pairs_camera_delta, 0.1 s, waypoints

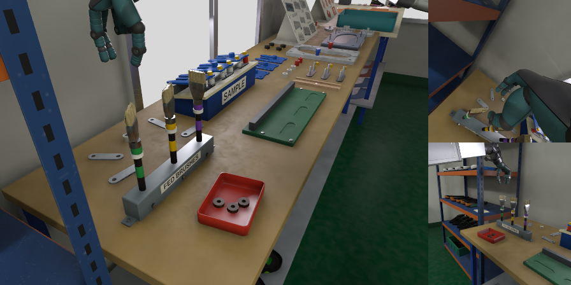R -152 -143 500, 0 85 53, -86 -27 43, 46, tips 15 17 122, 24 78 123, 6 79 123, -8 32 78, -18 32 70. Camera 480, 0 -85 -53

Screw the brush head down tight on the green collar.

done
